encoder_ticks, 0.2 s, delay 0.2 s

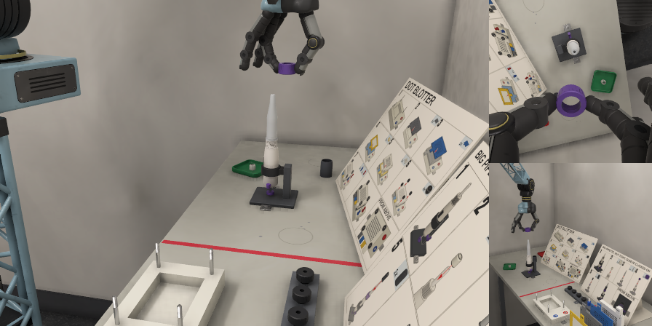R joints 78 27 31 109 -18 49 -124, 425 -487 1120, 0 0 -100, 7 100 0, 32, tips 0 -28 175, 30 94 176, 0 27 178, -30 95 177. Torso joints 603. Base. Camera -500 -879 1250, 83 45 -34, 48 -88 0
2933,2357,2401,3288,1841,2606,643,32,0,-28,175,30,94,176,0,27,178,-30,95,177,603,0,0,2048

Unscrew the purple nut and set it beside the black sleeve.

2791,2444,2329,3176,1844,2618,906,16,0,-11,169,30,94,176,0,-2,167,-30,95,176,602,0,0,2048
